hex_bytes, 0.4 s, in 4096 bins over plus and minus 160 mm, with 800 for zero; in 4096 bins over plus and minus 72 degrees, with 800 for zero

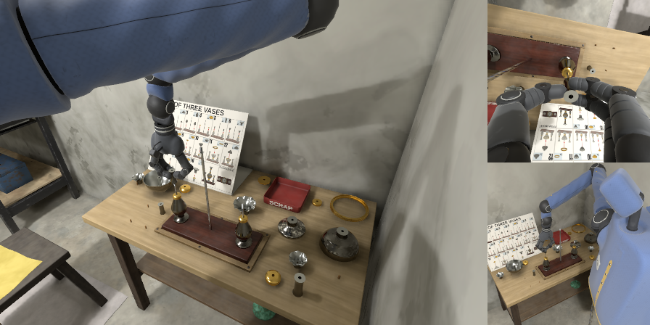R -254 546 769, -4 100 7, -93 -6 37, 3, tips 0 -15 158, 15 9 159, -15 13 160. Base. Camera 1493, -1 54 84, 100 2 0

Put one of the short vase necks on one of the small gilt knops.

80580482F800800800FFF800800800800800800800800800800800800
